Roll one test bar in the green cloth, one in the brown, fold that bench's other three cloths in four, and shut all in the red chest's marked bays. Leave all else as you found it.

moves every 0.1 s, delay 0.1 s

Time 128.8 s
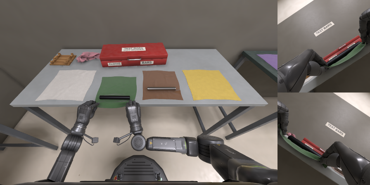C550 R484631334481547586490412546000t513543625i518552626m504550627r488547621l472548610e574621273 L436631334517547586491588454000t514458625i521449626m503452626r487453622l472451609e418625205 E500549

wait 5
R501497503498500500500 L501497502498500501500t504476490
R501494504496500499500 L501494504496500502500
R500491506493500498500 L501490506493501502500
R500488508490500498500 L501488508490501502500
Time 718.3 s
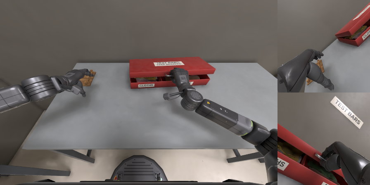C551 R548605367495564576495423564000t515539624i520554625m504555625r487557623l472554610e616595267 L431599345506594533484534407096t515512623i521394624m504394626r487393622l472398603e364555254 E500549

R500515494e499505496
R500513494e498505496
R500511495e498504497
R500510495e499503497
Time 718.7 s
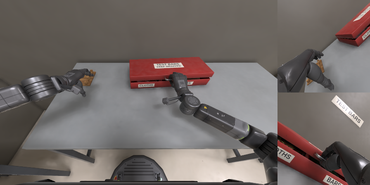C551 R549611366495564577495423564000t515539624i520554625m504555625r487557623l472554610e615597265 L431599345506594533484534407096t515512623i521394624m504394626r487393622l472398603e364555254 E500549

R500508496e499503498
R500506496t501514495i500494498m501496498e499502499
R501504496e499502499
Re499501499
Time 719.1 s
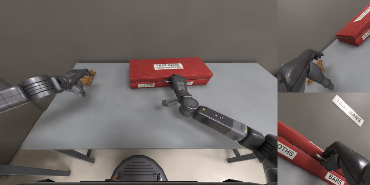C551 R549614366495564577495423564000t515539624i521554625m504555625r487557623l472554610e615598264 L431599345506594533484534407096t515512623i521394624m504394626r487393622l472398603e364555254 E500549

R500502497
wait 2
R500502497t501510496i500496498m500497498r500497499
Rt500504499i500498500m500499500r500499500
Rt500499500i500501500m500501500r500501500l500501500
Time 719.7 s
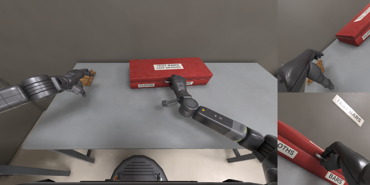C550 R549615366495564577495423564000t515539624i521555625m504555625r487557623l472554610e615599264 L431599345506594533484534407096t515512623i521394624m504394626r487393622l472398603e364555254 E500549

Rt500499500i500501500m500501500r500501500l500502500
Rt500499500m500501500r500501499
hold
R501502498t500498499i500501499m500501499r500501500l500502500
R501501498t500497499i500503499m500503499r501504500l500504500
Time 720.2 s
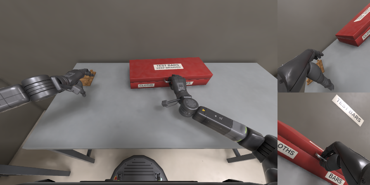C550 R548615366494564577495423564005t515537624i521557626m504557626r487559622l472556610e615599264 L431599345506594533484534407096t515512623i521394624m504394626r487393622l472398603e364555254 E500549

R501500497t500498500i500502499m500502499r501502500l500502500
R501499497t500494501i499506500m500506499r501506499l500507500
R501498497i499505500m500505499r500503499l500507500
R500497496t500494500i500507500m500507499r500504499l500507500
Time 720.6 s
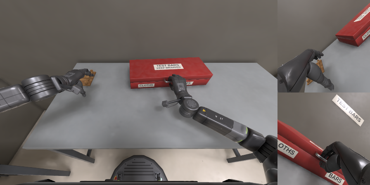C550 R549615365495564576495424564013t515534624i521562625m504562625r488563622l472560610e615599264 L431599345506594533484534407096t515512623i521394624m504394626r487393622l472398603e365555254 E500549

R500496496t500496500i500503500m500503501l500505500
R501495494t500495500i501503500m500503501r500504500l500505499
R501494493t500495501i500502501m500502501l500505499
R501492490t500494500i500505500m500504500r500505500l500506500
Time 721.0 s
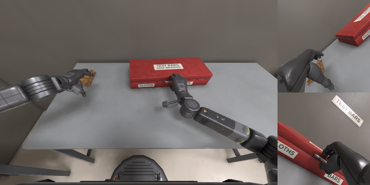C550 R549613363495565576495424564025t515528624i521567625m504568625r488567621l472569609e616598263 L431599345506594534484534407096t515512623i521394624m504394626r487393622l472398603e365555254 E500549

R501490488t500497500i500502500m500502500r500502500l500503500
R501488486t500494500i500506500m500506500r500506500l500506500e507492496
R502487485t501498500i500502500m500502500r500502500l500502500e509490496
R504485486498500500500t501493500i500507500m500507500r500507500l500507500e510487496
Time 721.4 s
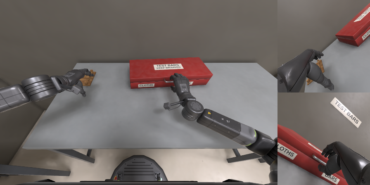C550 R549609358495565576495424564035t514522624i521572625m504572625r488572622l472575609e619596261 L431599345506594534484534407096t515512623i521394624m504394626r487393622l472398603e364555254 E500549

R507483486495500500500t500498500i500502500m500502500r500502500l500502500
R511481486491500499500t500493500i500506500m500506500r500506500l500506500
R514481486488500499500t500498500i500502500m500502500r500502500l500501500
R515480487486500499500t500493500i500507500m500507500r500507500l500506500
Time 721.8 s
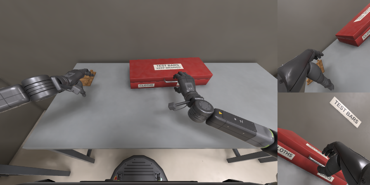C550 R552602352495570571495429570046t515516624i521577625m504577625r488578622l472580609e624588259 L431599345506594534484534407096t515512623i521394624m504394626r487393622l472398603e364555254 E500549

R517481488485500499500t500498500i500502500m500502500r500502500l500502500
R518484488486500499500t500494500i500506500m500506500r500506500l500506500
R518488489488500499500t500498500i500502500m500502500r500502500l500502500
R518491489489500499500t500493500i500507500m500507500r500507500l500505499
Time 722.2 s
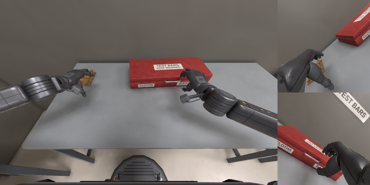C550 R559595346496583555494445583057t515511625i521583625m504583625r488583622l472586609e630574257 L431599345506594534484534407096t515512623i521394624m504394626r487393622l472398603e364555254 E500549

R519493490490500500500t500498500i500502500m500502500r500502500l500501500
R518495492493500500500t500493500i500506500m500506500r500506500l501503499
R515497494495500500500t500489500i500510500m500510500r500510500l500508497
R508498497497500500500t500485499i500512500m500515500r500512500l500512495
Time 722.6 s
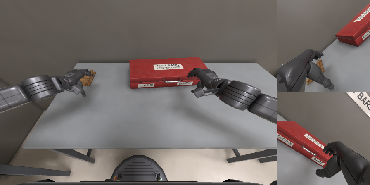C550 R567593341497590543494457590068t515506625i521588625m504588625r488589622l473590609e634565251 L431599345506594534484534407096t515512623i521394624m504394626r487393622l472398603e364555255 E500549

Rt500486498i500513499m500514500r500513500l499512494
Rr500510500
Ri500504499
hold
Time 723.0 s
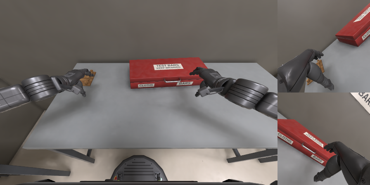C550 R569592340497591541494459591096t515489623i521605624m504605626r488605622l473601604e635563249 L431599345506594534484534407096t515512623i521394624m504394626r487393622l472398603e364555255 E500549

hold
R499500501
R499501502
R499501502
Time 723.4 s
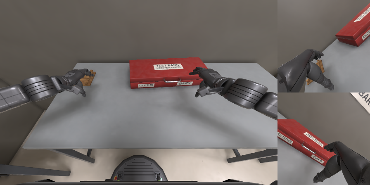C550 R569593340497591541494459591096t515488623i521604625m504606625r488607622l473601604e635563250 L431599345506594534484534407096t515512623i521394624m504394626r487393622l472398603e364555255 E500549

hold
hold
hold
hold
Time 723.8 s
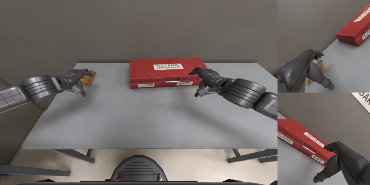C550 R568593341497591541494459591096t515488623i521604625m504606625r488607622l473601604e634564250 L431599345506594534484534407096t515512623i521394624m504394626r487393622l472398603e364555255 E500549

hold
hold
hold
hold
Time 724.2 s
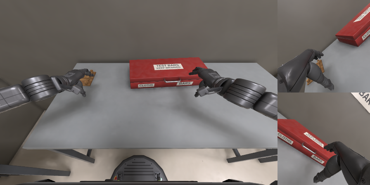C550 R569593341497591541494459591096t515488623i521604625m504606625r488607622l473601604e634564250 L431599345506594534484534407096t515512623i521394624m504394626r487393622l472398603e364555255 E500549

hold
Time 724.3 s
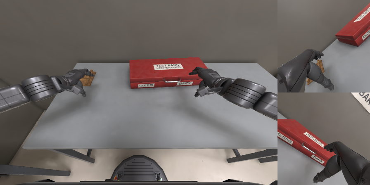C550 R569593341497591541494459591096t515488623i521604625m504606625r488607622l473601604e634564250 L431599345506594534484534407096t515512623i521394624m504394626r487393622l472398603e364555255 E500549

hold
hold
hold
hold
hold
hold
R500500500
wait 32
done
